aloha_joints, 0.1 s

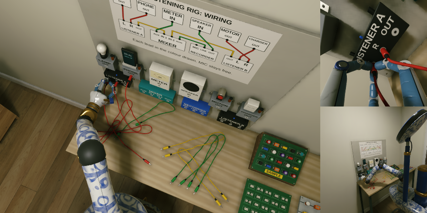R joints -36 54 11 92 46 -66 150, 677 353 109, 100 2 -7, -7 1 -100, 7, tips 0 -11 132, 11 5 132, -9 5 131. Torso joints 461. Base. Camera 199 -103 1282, 35 13 -93, 38 -92 1
[-0.627, 0.945, 0.186, 1.603, 0.805, -1.159, 2.622, 0.05, 0.000, -0.011, 0.132, 0.011, 0.005, 0.132, -0.009, 0.005, 0.131, 0.461, 0.000, 0.000, 0.000]

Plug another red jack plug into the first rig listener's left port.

[-0.626, 0.943, 0.186, 1.609, 0.804, -1.160, 2.625, 0.00, 0.000, -0.003, 0.125, -0.001, 0.000, 0.122, 0.001, -0.001, 0.123, 0.461, 0.000, 0.000, 0.000]
